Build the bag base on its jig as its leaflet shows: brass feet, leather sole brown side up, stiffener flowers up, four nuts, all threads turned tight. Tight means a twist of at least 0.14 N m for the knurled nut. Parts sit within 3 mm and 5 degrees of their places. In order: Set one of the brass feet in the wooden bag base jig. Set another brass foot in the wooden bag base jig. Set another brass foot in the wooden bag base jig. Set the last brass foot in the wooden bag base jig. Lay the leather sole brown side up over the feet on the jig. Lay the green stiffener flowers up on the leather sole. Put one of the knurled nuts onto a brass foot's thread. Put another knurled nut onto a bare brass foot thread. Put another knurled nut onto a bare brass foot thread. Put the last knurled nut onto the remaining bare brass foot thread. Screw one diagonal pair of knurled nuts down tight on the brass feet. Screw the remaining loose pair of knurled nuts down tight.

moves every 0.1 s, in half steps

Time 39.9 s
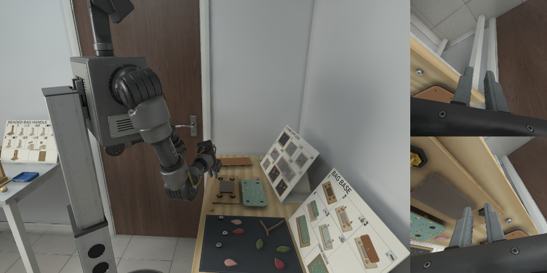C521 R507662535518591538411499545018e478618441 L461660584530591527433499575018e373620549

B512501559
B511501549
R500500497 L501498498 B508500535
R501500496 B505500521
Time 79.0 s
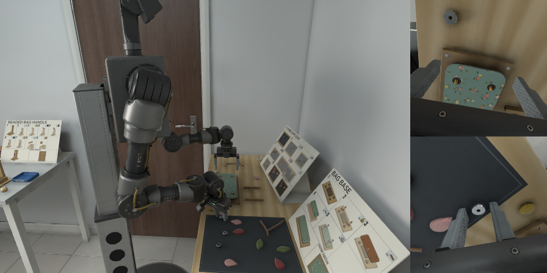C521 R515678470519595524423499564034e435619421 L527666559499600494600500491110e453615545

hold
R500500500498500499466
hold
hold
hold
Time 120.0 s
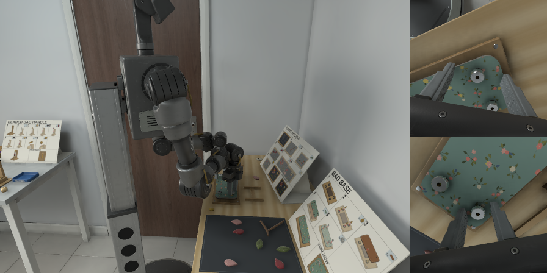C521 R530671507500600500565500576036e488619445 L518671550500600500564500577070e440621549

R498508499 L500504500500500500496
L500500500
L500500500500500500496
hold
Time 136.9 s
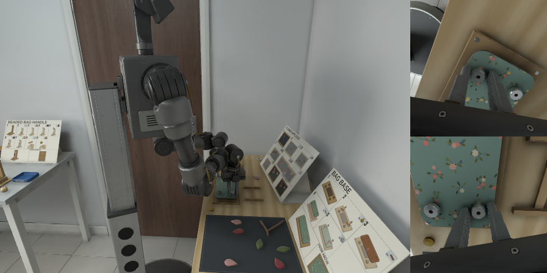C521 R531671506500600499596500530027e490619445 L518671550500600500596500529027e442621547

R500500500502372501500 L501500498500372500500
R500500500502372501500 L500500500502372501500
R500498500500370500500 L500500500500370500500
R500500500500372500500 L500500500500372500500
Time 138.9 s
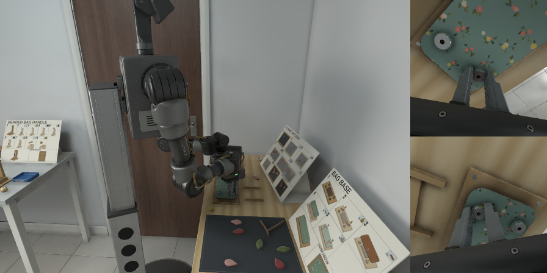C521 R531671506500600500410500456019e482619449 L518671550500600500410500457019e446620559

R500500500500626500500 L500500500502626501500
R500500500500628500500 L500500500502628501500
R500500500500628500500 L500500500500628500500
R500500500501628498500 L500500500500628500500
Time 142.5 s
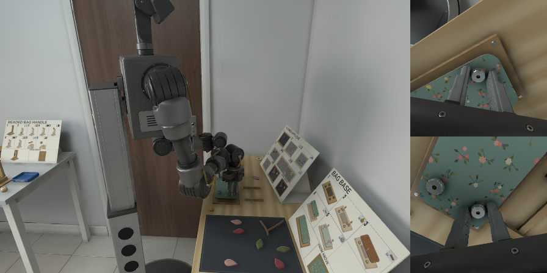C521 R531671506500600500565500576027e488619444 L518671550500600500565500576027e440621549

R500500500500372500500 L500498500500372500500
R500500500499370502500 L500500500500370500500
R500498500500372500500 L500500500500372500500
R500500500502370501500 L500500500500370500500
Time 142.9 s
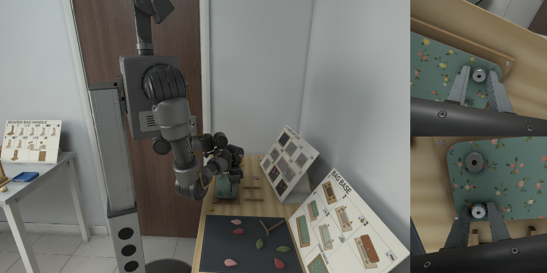C521 R531671506500600500482500598027e485620444 L518671550500600500482500598027e441621553

R498500499502372501500 L500500500500372500500
R500500500500372500500 L500500500500372500500
R500500500500372500500 L500500500500372500500
R500500500500370500500 L500500500500370500500
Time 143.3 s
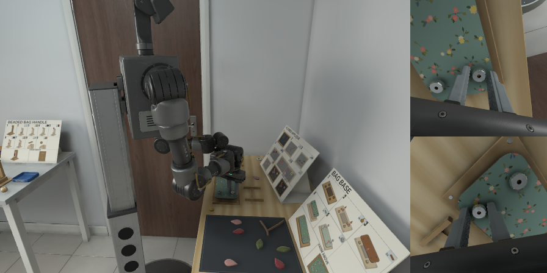C521 R531671506500600500418500557027e482620445 L518671550500600500418500557027e443621556

R500500500500372500500 L500500500500372500500
R500500500500370500500 L500498500500370500500
R500500500500372500473 L498500499500372500473
R500500500500408500500 L500500500500406500500
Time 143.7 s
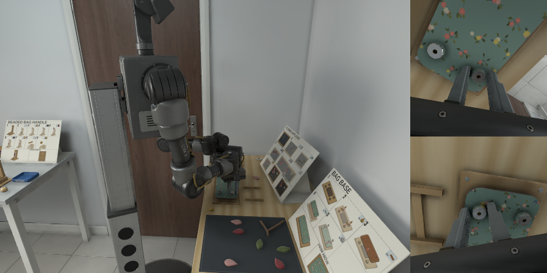C521 R531671506500600500408500461027e481619448 L518671550500600500408500461027e446620559

R499498502500456500500 L500500500500454500500
hold
hold
R500500500500500500500
R500500500500502500500 L500500500500502500500
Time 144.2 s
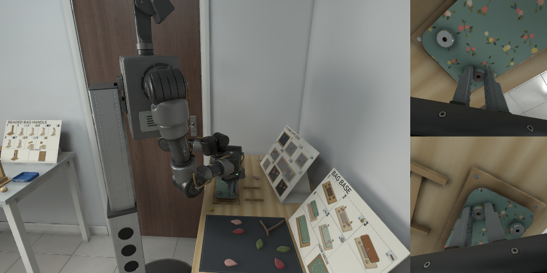C521 R531671506500600500418500443019e482619449 L518671550500600500418500443019e447619560

R500500500500536500500 L500500500500536500500
R500500500500584500500 L500500500500584500500
R500500500500618500500 L500500500500618500500
R500500500500628500500 L500500500500628500500
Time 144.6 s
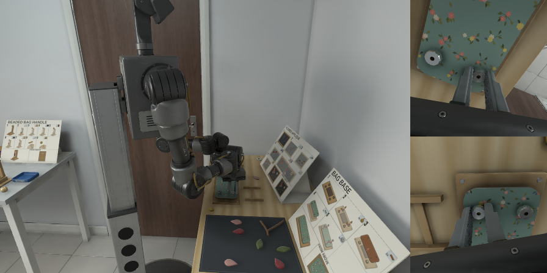C521 R531671506500600500400500499019e482620447 L518671550500600500400500499019e445620558

R500500500500630500500 L500500500500630500500
R500500500500628500500 L500500500500628500500
R500500500500628500500 L500500500500630500500
R502500501500628500500 L500500500500630500500
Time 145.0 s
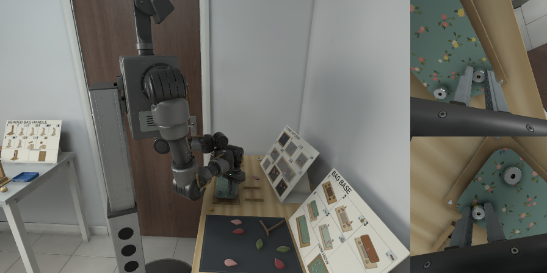C521 R530671506500600500436500577019e483620445 L518671550500600500437500577019e441621555

R502500501500628500500 L500500500500628500500
R502500501500630500500 L500500500500630500500
R502500501500630497500 L500500500502630501500
R502500501500630497500 L500500500502628501500
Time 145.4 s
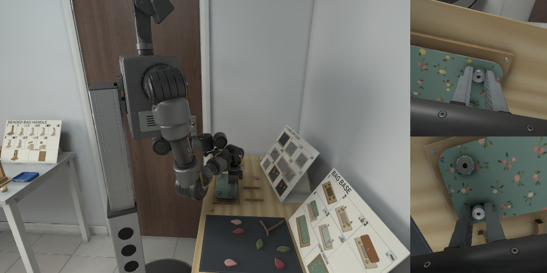C521 R530672506500600499521501598019e485620444 L518671550500600500521500598019e440621551

R503500500501628498500 L500500500500628500500
R503500500500628500500 L500500500500630500500
R501500498500630500500 L500500500500630500500
R501500498498630499500 L500500500500628500500
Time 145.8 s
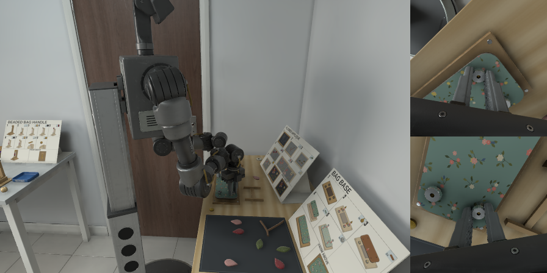C521 R530672506499600500584501555019e489619445 L518671550500600500584500554019e441621548

R501500498498630499500 L500500500500628500500
R501500498498628499500 L500500500500628500500
R501500498498630499500 L500500500500630500500
R501500498498628499500e519494512 L500500500500628500500
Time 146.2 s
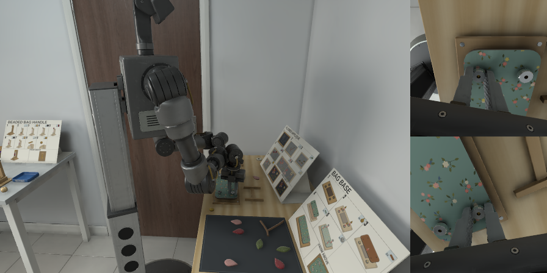C521 R530672506499600500591500458019e493618447 L518671550500600500591500458018e443620544

R501500498500594500500 L500500500500594500500
R501500498500544500500 L500500500500546500500
hold
R501500498498500499500
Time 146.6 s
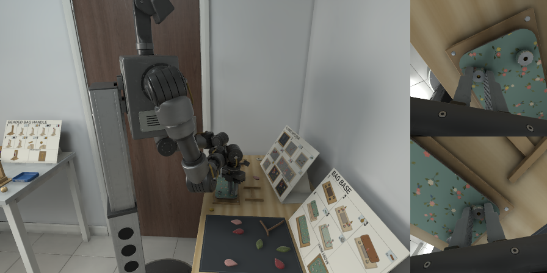C521 R530672506499600500573501432019e494617449 L518671550500600500573500432018e446620543

hold
hold
R501500498498498499510 L501500498502500501510
R501500498498498499508 L501500498502500501509
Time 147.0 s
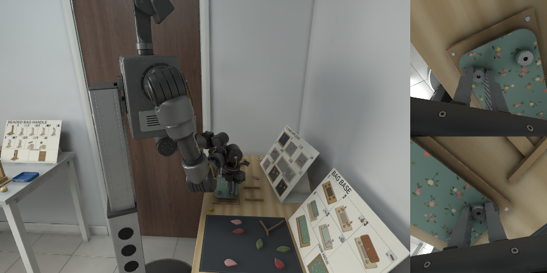C521 R531672506500600500573500432021e494617449 L518671550500600500573500432018e446620543

hold
hold
hold
hold
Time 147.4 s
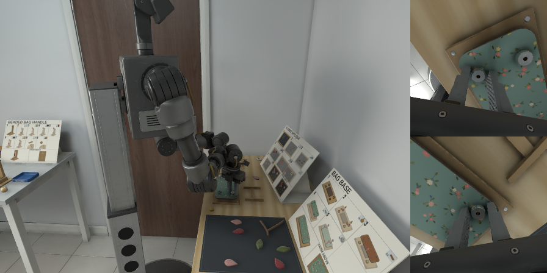C521 R531672506500600499574500432027e495617448 L518672550499600500573501432026e446620543

hold
hold
R500500500502486501500 L499500502498486499500
R500498500502444501500 L499500502500442500500
R499498502500402500500 L500498500500402500500
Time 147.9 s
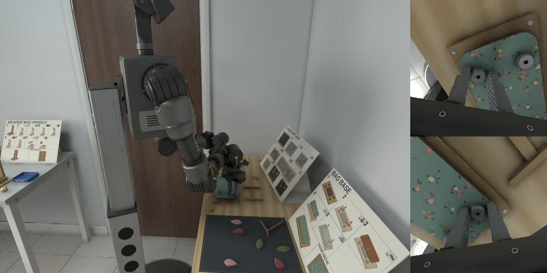C521 R531671506499600500583501444027e494617448 L518672550500600500583500444027e445620543

R498500499500380500500 L500498500500380500500
R500500500500376500500 L498500499501376498500
R500500500500376500500 L498500499500376500500
R500498500503378500500 L500500500500378500500
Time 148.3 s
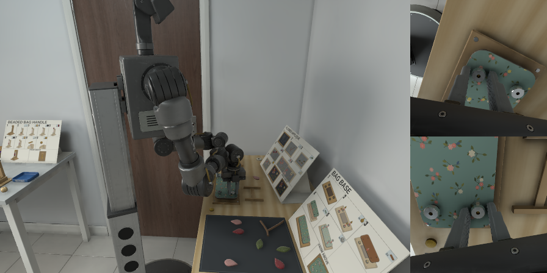C521 R531671506500600499597500525027e490619445 L518671550500600500597500525027e442621546

R500500500502378501500 L502500501500378500500
R500500500502378501500 L500500500500378500500
R500498500500378500500 L500498500500376500500
R498500499500380500500 L500498500500378500500
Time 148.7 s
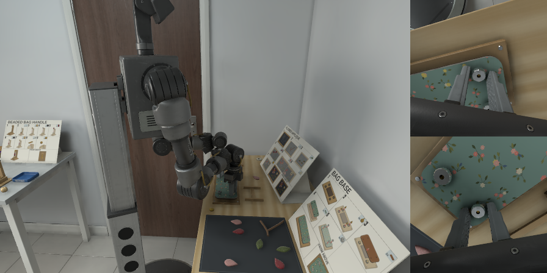C521 R531671506500600500545500589027e486620444 L518671550500600500545500589027e440621549

R500500500500378500500 L500498500500378500500
R500500500500376500500 L500500500500378500500
R500498500500378500500 L500500500500378500500
R500498500500376500500 L500500500500376500500
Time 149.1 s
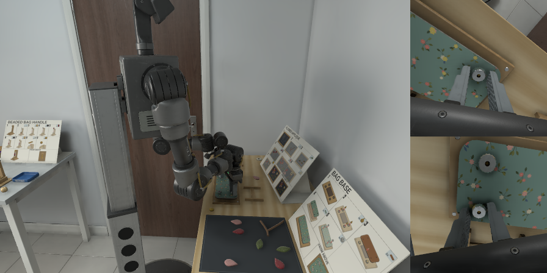C521 R531671506500600500472500596027e484620444 L518671550500600500472500596027e441621553

R500500500502378501500 L500500500500378500500
R500500500499378502500 L500500500500378500500
R500500500499376502500 L500498500500376500500
R500498500500376500500 L498498499500376500500
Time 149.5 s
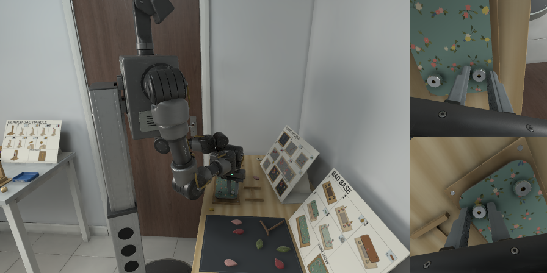C521 R531671506500600499405500532027e482620446 L518671550500600500405500532027e443621556

R500500500502378501500 L500500500500378500500
R500500500500392500473 L500500500500392500473e524494519
R500500500500434500500 L500500500500434500500
hold
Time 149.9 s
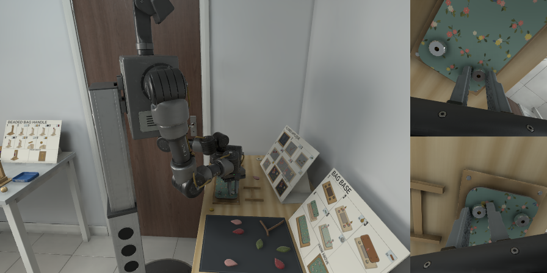C521 R531671506500600500406500466025e481619449 L518671550500600500406500466023e446620560

hold
R500500500500494500500 L500500500500494500500
R500500500500474500500 L500500500500474500500
R500500500500460500500 L500500500500460500500
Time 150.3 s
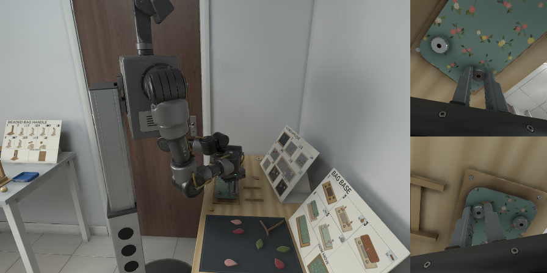C521 R531671506500600500409500458018e481619449 L518671550500600500409500458019e447619560

R500504500500470500500 L500504500500470500500
R500508500500502500500 L500508500500502500500
R500508500500554500500 L500508500500554500500
R500508500500596500500 L500508500500596503500
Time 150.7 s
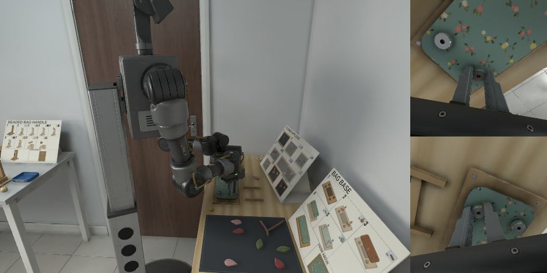C521 R531671506500600500410501456018e482619449 L518671550501600500410501456019e447619559

R500508500499616502500 L500508500500616503500
R500508500499620502500 L500508500499620502500
R500506500500622500500 L500508500498622499500
R500506500500620500500 L500508500500622500500
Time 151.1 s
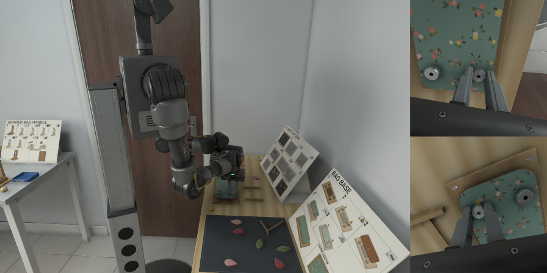C521 R530671506500600500406500533018e482620446 L518671550500600500406500533019e443620557

R501506498500622500500 L500508500500622500500
R501506498500622500500 L502508501500622500500
R501506498500622500500 L502508501499622502500
R501506498500622500500 L500508500500622500500
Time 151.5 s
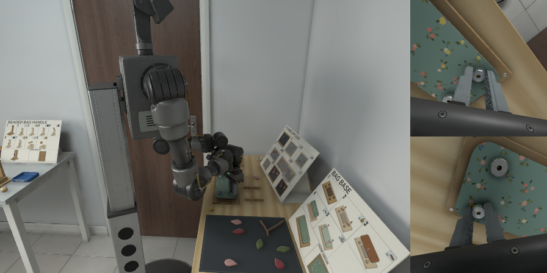C521 R530671506500600500460500592018e484620444 L518671550500600500461500592019e441621553

R503506500500622500500 L500508500500622500500
R503506500500622500500 L500508500500622500500
R501506498500622500500 L500508500500622500500
R501506498500622500500 L500508500500622500500
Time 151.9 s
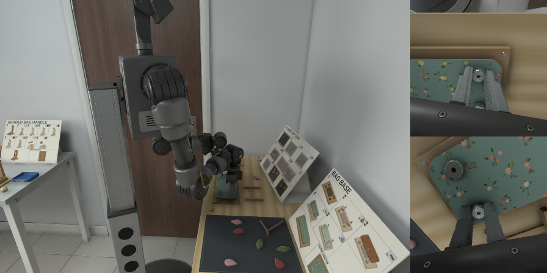C521 R530671506500600500540500591018e486620444 L518671550500600500541500591019e440621550

R501506498500624500500 L500508500502622501500
R501506498500622500500 L500508500502620501500
R501508498500620500500 L500508500499622502500
R501508498500614500500 L501508498499614502500
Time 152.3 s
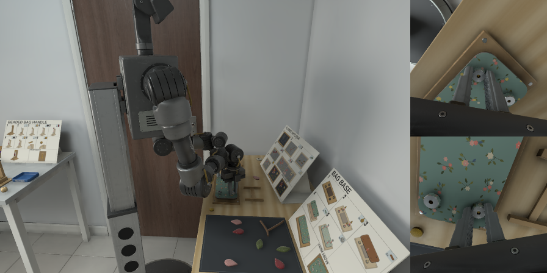C521 R530671506500600500595500532018e490619445 L518671550500600500595500531019e442621547

R501506498500592500500 L500508500500590500500
R501506498499566502500 L500506500500564500500
R501506498499542502500 L500504500500542500500
R501506498500526500500 L500504500500526500500
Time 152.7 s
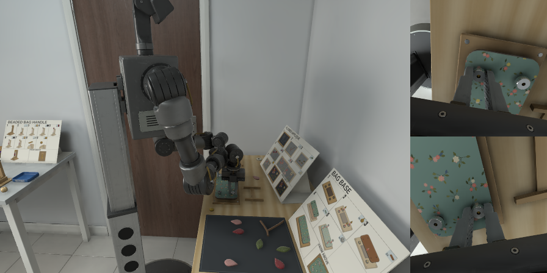C521 R531671506500600500599500486018e492618447 L518671550500600500599500486018e443620545

hold
hold
R501506498498526499500 L500504500500524500500
R501506498498544499500 L500504500500542500500
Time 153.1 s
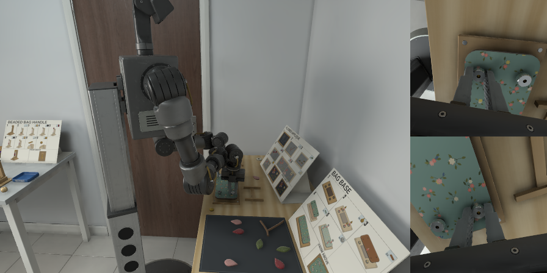C521 R531671506500600500597500475018e492618447 L518672550500600500597500475018e443620545

R501506498499544502500 L500504500500542500500
R501506498499532502500 L500504500499530502500
R500506500500518500500 L500504500499518502500
hold
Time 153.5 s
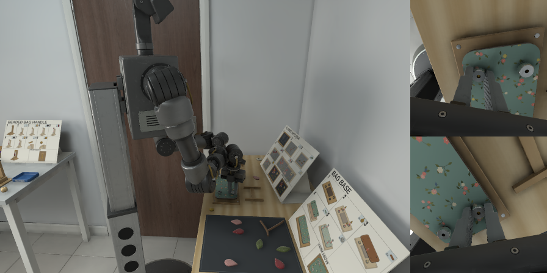C521 R531672506500600500589500455019e494617448 L518672550500600500589500455018e445620544

hold
R501504498500524500500 L500504500500524500500
R501504498500544500500 L500504500500542500500
R501504498500544500500 L500504500500542500500
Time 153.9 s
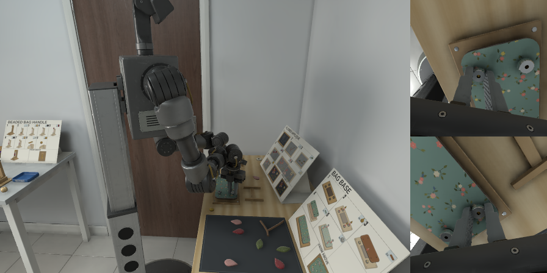C521 R531672506500600500583500444019e494617449 L518672550500600500582500443018e445620543

R501504498500530500500 L500504500500530500500
R500504500500516500500 L500504500500518500500
hold
hold
